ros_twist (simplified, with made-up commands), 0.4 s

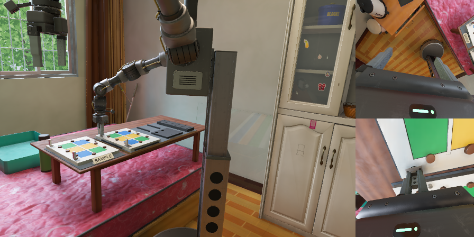R 597 -350 838, 0 0 -100, -81 59 0, 14. L 421 507 1311, 0 0 -100, 0 -100 0, 110. Base. Camera 45 1178 1337, 3 -97 -24, -100 -4 5

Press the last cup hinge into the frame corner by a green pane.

right_twist: {linear: {x: -0.001, y: -0.001, z: -0.008}, angular: {x: 0.00, y: 0.00, z: 0.00}}
right_gripper: {position: 0.000}
left_twist: {linear: {x: 0.000, y: 0.000, z: 0.000}, angular: {x: 0.00, y: 0.00, z: 0.00}}
left_gripper: {position: 0.110}
cmd_vel: {linear: {x: 0.000, y: 0.000}, angular: {z: 0.000}}
